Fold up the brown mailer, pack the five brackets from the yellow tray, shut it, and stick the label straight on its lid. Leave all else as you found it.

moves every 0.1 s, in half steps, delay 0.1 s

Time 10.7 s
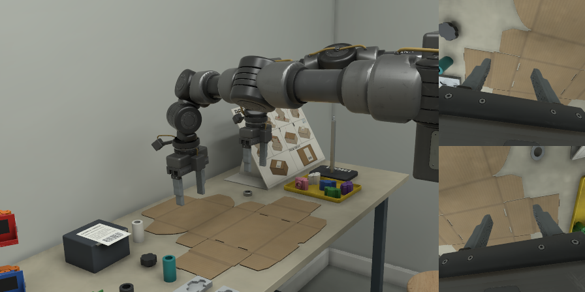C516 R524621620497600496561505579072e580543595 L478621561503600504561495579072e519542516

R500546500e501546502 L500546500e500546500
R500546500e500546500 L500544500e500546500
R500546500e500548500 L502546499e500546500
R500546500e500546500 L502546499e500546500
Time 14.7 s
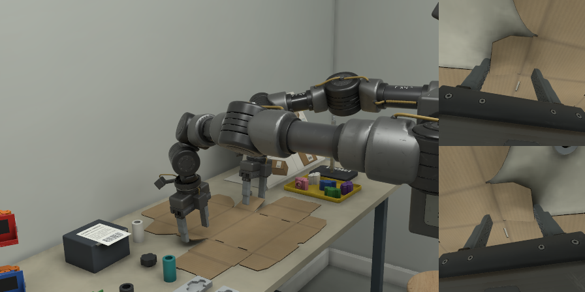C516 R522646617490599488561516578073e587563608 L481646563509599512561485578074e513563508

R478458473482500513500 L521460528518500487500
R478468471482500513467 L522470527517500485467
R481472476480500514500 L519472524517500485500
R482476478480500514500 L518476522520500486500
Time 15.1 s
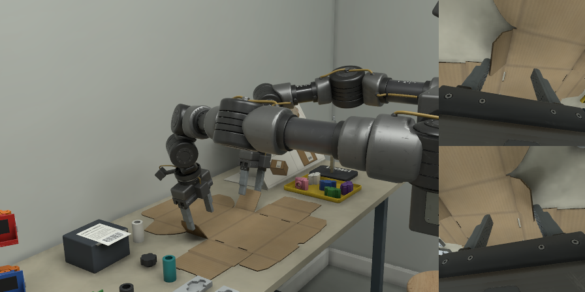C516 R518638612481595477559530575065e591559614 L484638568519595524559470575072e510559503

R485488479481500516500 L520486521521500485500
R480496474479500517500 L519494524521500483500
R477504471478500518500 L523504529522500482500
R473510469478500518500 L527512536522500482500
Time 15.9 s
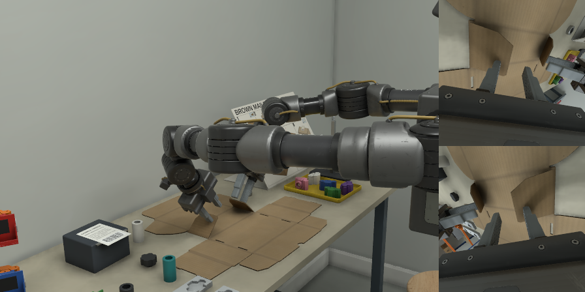C516 R510640601462578451548563561040e597570621 L493640580539578550548437561040e505569496

R490524489 L511526513
R494520492 L506522508
R496516496 L504516503
R497512495 L504512503
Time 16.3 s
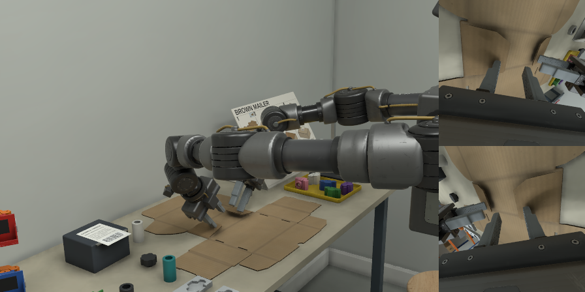C516 R508645599460577450547564561040e596574619 L495645582540577550547436560040e507573498

R499508498
L501504502
hold
hold
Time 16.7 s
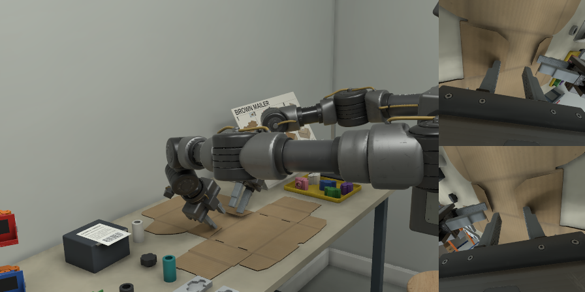C516 R508645598460577450547564561040e595575618 L495645582539577551547436560040e507574498

R507486505 L495486494
R515468512501500497532 L491468482498500501533
R538456521513500489500 L488454459486500512500
R561456519526500480500 L495456436474500520500
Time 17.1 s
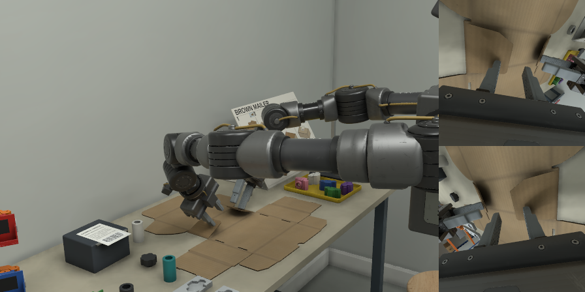C516 R509643600461577450548564561040e597573621 L494643581539577550547436561040e506572496

R589470503529500477500 L517470413471500523500
R611488485527500478500 L542488396472500521500
R623506474530500476500 L554504385471500523500
R625514469534498474500e525466523 L558514384466500526500e486464445
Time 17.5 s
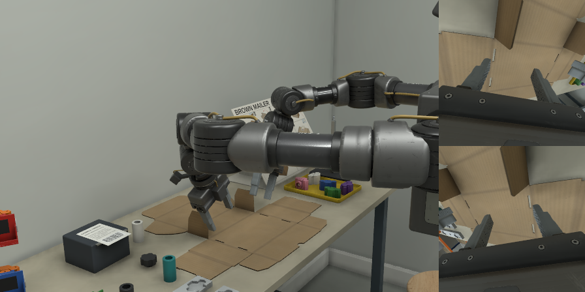C516 R529637600474591468556541572072e606564629 L499637561525591532556460572073e499564482

R624520467535498471500e504444503 L560520387464502527500e497448477
R619524469532500470500e487440488 L558524393463502525500e504438500
R596528472525500478500e482456482 L549526415473500518500e506454508
R568530475515500486500e484478486 L540528442483500511500e504482507
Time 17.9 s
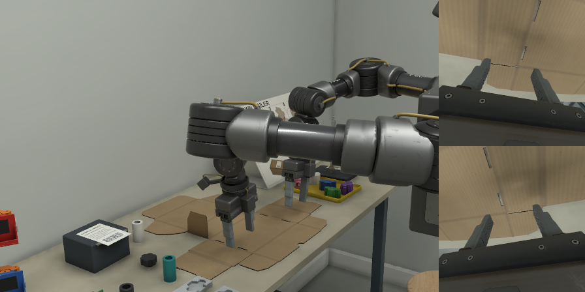C516 R554641594492599491561512578072e609555631 L511641538506599509562489578073e497555475

R541526479e489498492 L531528464e501504502
R525522483 L523524479
R513514489 L513514491
R506506495
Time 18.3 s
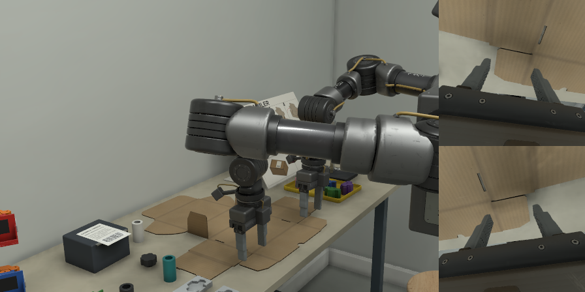C516 R562646590496600496562506579072e607553630 L517646531503600504562495578073e497553475

hold
hold
hold
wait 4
R497516499 L500516500
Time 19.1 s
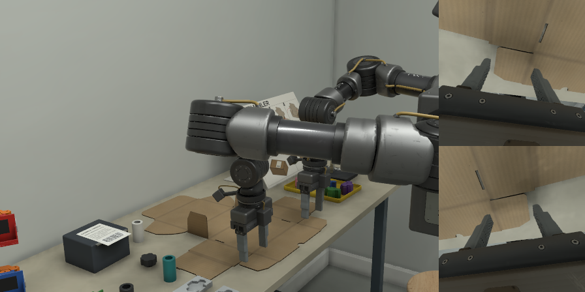C516 R562646589496600495561506579072e607554630 L517646531503600504562495578073e497554475

R496530497 L499532503
R498532496 L500534504502500499500
R496522497 L503522505
R495510494 L507508505
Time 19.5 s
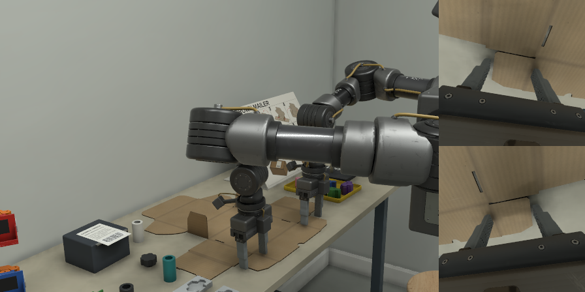C516 R562651589497600495561506579072e606557629 L517651532504600505562494578073e497558476

R493502490 L509502509
R494500492502500499500 L506502508496500502500
R496498496506500495500 L503498505492500506500
R496496496512500492500 L503496505489500510500
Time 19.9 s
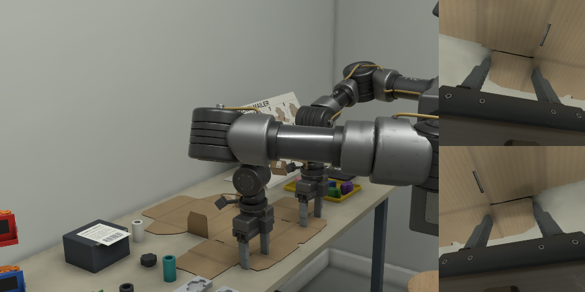C516 R561652588498600498562503579072e604558628 L518652533502600502562497579074e498558478

R495492494513500489500e459474458 L504492504487500511500e521474550
R495488494511500490500e463464458 L505488506489500510500e522466547
R494484492510500493500e470466463 L505484506490500507500e520466539
R492478488e484474477 L507476510e515468526
